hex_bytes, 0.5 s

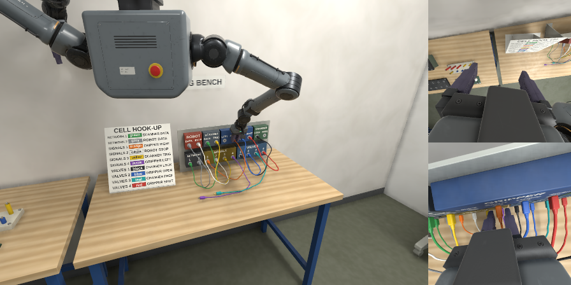R 130 502 1293, -17 86 49, 95 0 33, 24. L -681 30 1105, 2 99 10, 100 -2 0, 94. Base. Camera 714, 0 38 93, 100 0 0

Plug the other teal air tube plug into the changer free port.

6E47265398D9804695BFC800800800800800800000800800800
